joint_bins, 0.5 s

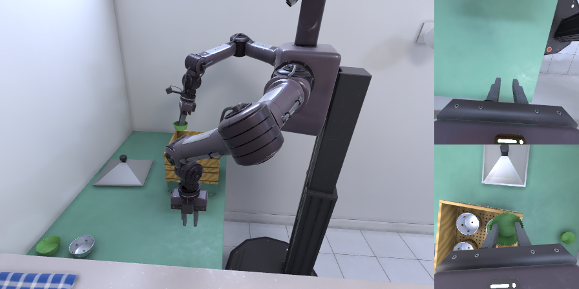R joints 101 23 -106 93 -66 -1 131, 542 -38 259, 23 13 -97, 50 -87 0, 35. L joints 92 84 -126 117 -58 -15 44, 315 370 105, 0 0 -100, -97 -26 0, 25. Torso joints 847. Base. Camera 65 900 715, 26 -84 -47, -95 -32 3

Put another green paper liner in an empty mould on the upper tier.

110 77 131 121 128 104 170 86 128 128 128 129 127 128 129 58 127 128 128 128
